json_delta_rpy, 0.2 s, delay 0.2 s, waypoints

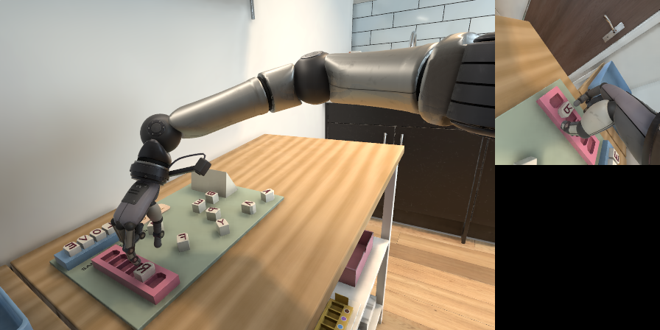R 508 -344 65, 0 0 -100, 62 79 0, 21, tips 12 16 104, 13 63 105, 5 37 57, -8 35 51. Base. Camera 382 78 354, -13 -92 -36, -98 17 -10

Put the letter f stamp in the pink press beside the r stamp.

{"arm": {"position": {"x": -49.0, "y": -70.2, "z": -1.6}, "rotation": {"roll": -0.1, "pitch": -0.1, "yaw": 43.6}, "thumb": {"thumb_x": 0.1, "thumb_y": 0.1, "thumb_z": 0.0}, "index": {"index_x": 0.1, "index_y": -0.1, "index_z": 0.0}, "middle": {"middle_x": 0.0, "middle_y": 0.0, "middle_z": 4.4}, "ring": {"ring_x": 0.0, "ring_y": -0.9, "ring_z": 4.3}}}
